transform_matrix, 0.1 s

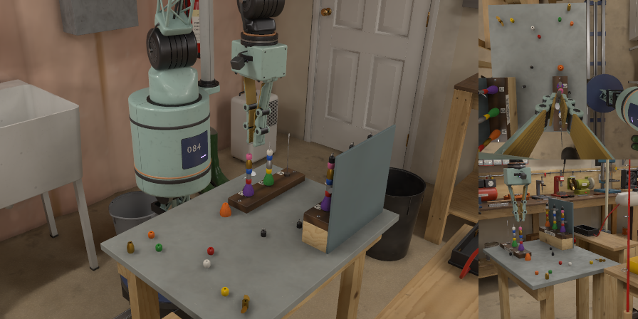R 569 -170 198, 0 -2 -100, -99 16 -1, 12. Camera 1332 -1043 682, -62 66 -43, 73 69 1
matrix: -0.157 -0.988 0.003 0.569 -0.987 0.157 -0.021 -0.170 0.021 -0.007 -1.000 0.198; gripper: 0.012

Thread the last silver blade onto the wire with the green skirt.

matrix: -0.055 -0.999 -0.001 0.563 -0.998 0.055 -0.004 -0.128 0.004 0.001 -1.000 0.195; gripper: 0.009
